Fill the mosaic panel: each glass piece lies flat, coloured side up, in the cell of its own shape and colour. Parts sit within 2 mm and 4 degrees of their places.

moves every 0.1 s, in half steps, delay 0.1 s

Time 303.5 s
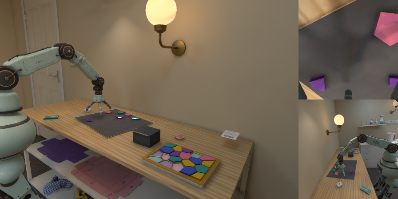C513 R405612614500600501599500484142t500396633i588551636m412551636e368494556

R519488521500472500500i479488506m521488506
R521492522500460500500i486492502m513492502
R521496522498454500500t500504500i488493500m511494500
R521498522498454500500i489494500m510494500
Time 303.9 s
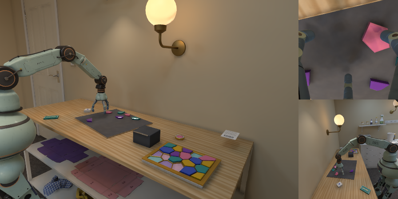C513 R410610618500600501600500508119t500430647i558533647m442533647e369498557

R521498524500454500500t500503500i490494500m510495500
R521498524500454500500t500505500i495497500m504498500
R521498522498452500500t500508500i495497500m504498500
R521498522498454500500t500511500m504497500
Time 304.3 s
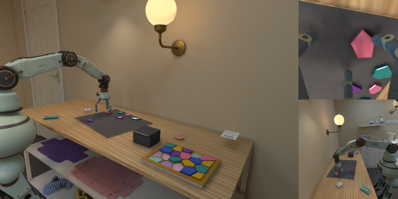C513 R414609623500600500590500543101t500435647i547527646m452528647e371505559

R521498522500458500500t500512500i497499500
R519498519500462500500t500501500i497499500m502499500
R514498514500474500500t500502500i492496500m507496500
R509500509500490500500t500502500i499500500m501500500
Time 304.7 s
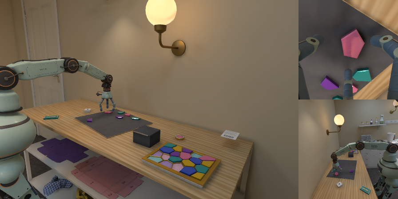C513 R419608628499600499572501570089t500443647i543525646m456525647e372517560

R505500505500498500500t500505500i501500500
Rt500505500
Rt500503500i502501500
hold
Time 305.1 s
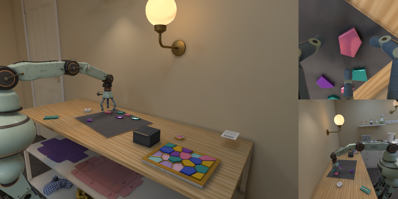C513 R419608628499600499571501570085t500449647i543525646m456525647e373520560

R500502502t500505500i496498500m504497500
R502508502502496500500
R505518505502492500500t500505500
R505522505502492500500t500505500i496497500m504498500
R502524502500494500500t500505500i496497500m504498500
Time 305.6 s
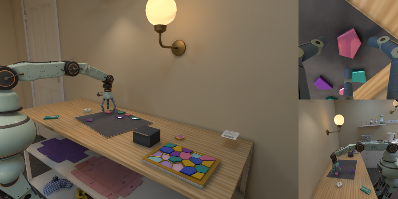C513 R420610629499600500569500572077t500454647i540523646m460523647e373522560

R502520500t500505500i496498500m505498500
R500518500t500505500i496498500m504498500
R500510500t500505500i496498500m504497500
Rt500505500i496498500m504497500
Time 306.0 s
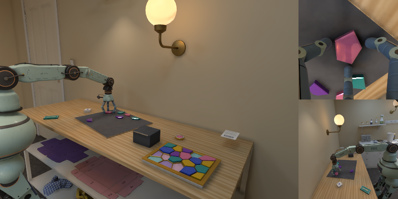C513 R420615629499600500567501574067t500459647i536521647m464521647e373528560

Rt500506500i496498500m504497500
Rt500506500i496498500m505498500
Rt500506500i496497500m505498500
Rt500506500i496497500m505498500
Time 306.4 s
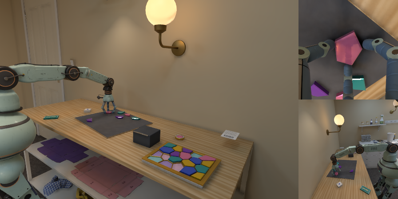C513 R420615629499600500567500574055t500466647i532518647m468518647e373528560

Rt500501500i499500500m501499500
Rt500504498i495497498m505497498
Rt500507497i491495497m509494497
Rt500510497i488493496m512493496
R500496500
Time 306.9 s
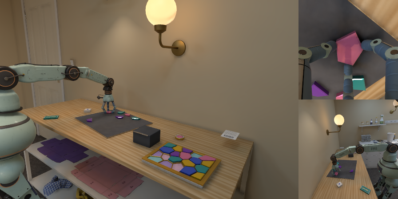C513 R420615629499600500567500574050t500469646i530517646m471517646e373528560

R500478500
R501456496
R509430479500504500500
R519414456500510498500
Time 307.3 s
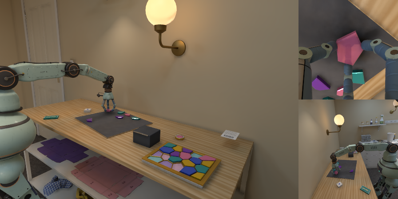C513 R420609628499600500567500574049t500470647i530517646m472516646e373523560

R533432422500520498500
R543462395500530498500
R551484385500536498500
R549496384500536498500
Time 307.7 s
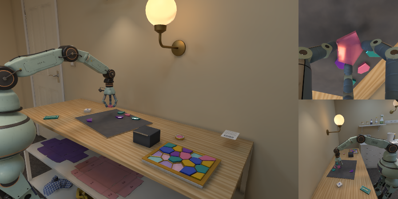C513 R430596607502600501582498558049t500470647i530517646m472516646e377493548

R549500382498538498500
R551500381498538498500
R551500383500536498500m511495496
R551500381500538498500
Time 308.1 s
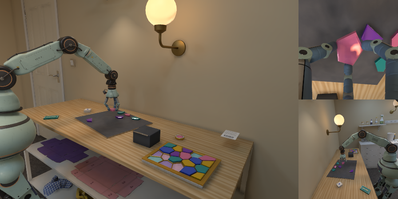C513 R440596584503600501593497535049t500470647i530517646m472516646e382485539

R551498383500538498500
R551500383501538496500
R551500381501538496500
R551500381501538496500
